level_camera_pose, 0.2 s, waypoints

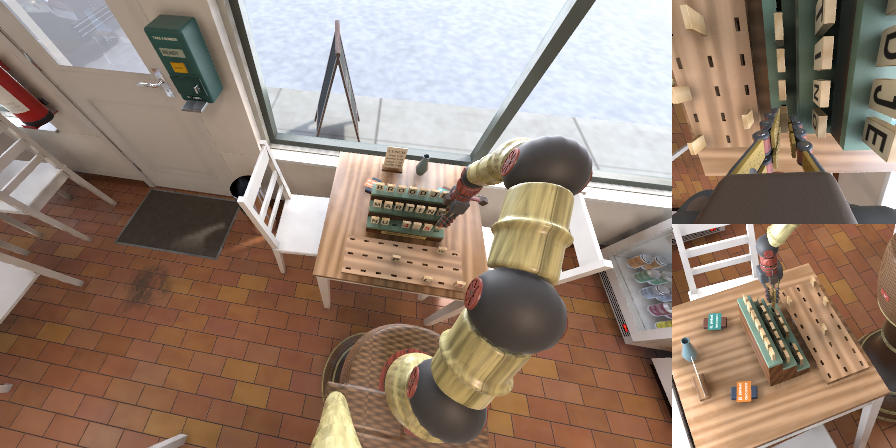R 444 886 529, -1 100 -2, 17 2 99, 11. Base. Camera 1757, 0 86 50, 100 0 0
R611721382499600498517502599011 B500500500

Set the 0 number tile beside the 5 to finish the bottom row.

R611723382499600499517501599000
